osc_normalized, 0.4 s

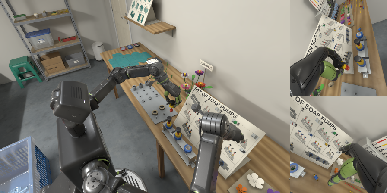R 530 -310 269, 0 0 -100, 100 0 0, 96, tips 15 -12 123, 21 106 124, 4 106 125, -13 107 122, -28 104 102. L 524 36 211, -1 0 -100, -49 87 0, 20, tips 16 -32 123, 24 -68 125, 7 -66 125, -10 -42 56, -22 -41 51. Base. Camera 134 -522 849, 29 71 -65, 89 -45 -9

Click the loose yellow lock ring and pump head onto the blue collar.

[0.000, -0.002, 0.000, 0.000, 0.000, 0.000, -1.00, 0.000, 0.000, 0.000, 0.000, 0.000, 0.000, 0.000, 0.000, 0.000, 0.000, 0.000, 0.000, 0.000, 0.000, 0.000, -0.115, -0.575, 0.090, 0.000, 0.000, 0.000, 0.88, 0.000, 0.000, 0.000, 0.000, 0.000, 0.000, 0.000, 0.000, 0.000, 0.000, 0.000, 0.000, 0.000, 0.000, 0.000, 0.000, 0.000, 0.000]
